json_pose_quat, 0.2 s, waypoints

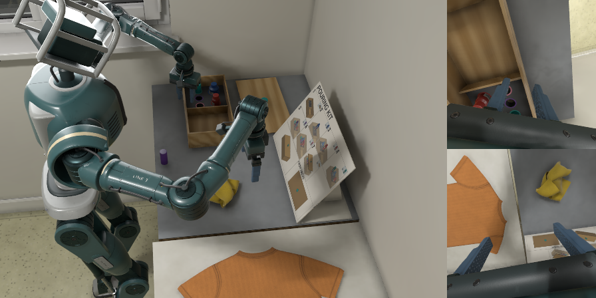R 501 -209 319, 0 0 -100, 0 100 0, 110. L 395 359 109, 0 1 -100, -84 54 0, 42. Base. Camera 206 -1177 1421, 15 68 -72, 98 -20 1
{"right": {"position": [0.501, -0.209, 0.319], "rotation": [0.000, 0.000, 1.000, 0.000], "gripper": 0.110}, "left": {"position": [0.395, 0.359, 0.109], "rotation": [0.002, -0.479, 0.878, 0.002], "gripper": 0.042}, "base": [0.000, 0.000, 0.000]}

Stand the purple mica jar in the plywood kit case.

{"left": {"position": [0.326, 0.232, 0.109], "rotation": [0.002, -0.468, 0.884, 0.000], "gripper": 0.046}, "base": [-0.001, 0.000, 0.000]}
